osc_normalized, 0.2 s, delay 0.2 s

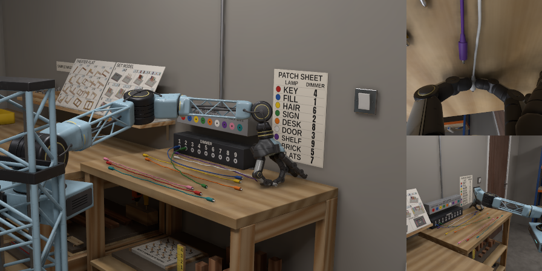R 667 -585 4, -10 -22 -97, 79 -61 6, 4, tips 0 -17 156, 30 130 151, 0 11 159, -30 125 156. Base. Camera -1297 -1089 573, 91 37 -19, 38 -93 1

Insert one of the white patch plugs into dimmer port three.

[0.001, 0.000, 0.039, 0.000, 0.000, 0.000, 1.00, 0.000, 0.000, 0.000, 0.000, 0.000, 0.000, 0.000, 0.000, 0.000, 0.000, 0.000, 0.000, 0.000, 0.000, 0.000]
